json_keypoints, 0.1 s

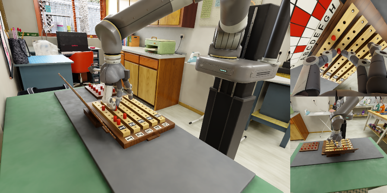R 620 -46 82, -5 -5 -100, -73 -68 7, 12, tips 0 -18 174, 30 96 176, 0 18 177, -30 95 176. Camera 817 528 362, -47 -80 -37, -87 49 6
{"arm": {"points": [626.1, -40.4, 201.6, 631.8, -35.5, 80.8, 608.3, -57.3, 83.1], "thumb": [0.0, -17.7, 173.7], "index": [30.3, 95.5, 176.1], "middle": [0.0, 17.7, 177.4], "ring": [-30.3, 94.9, 176.0]}}

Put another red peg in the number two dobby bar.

{"arm": {"points": [623.4, -51.1, 222.5, 629.2, -45.9, 101.6, 605.3, -68.2, 104.0], "thumb": [0.0, -17.8, 173.5], "index": [30.3, 99.5, 174.1], "middle": [0.0, 18.7, 176.4], "ring": [-30.3, 98.9, 174.0]}}
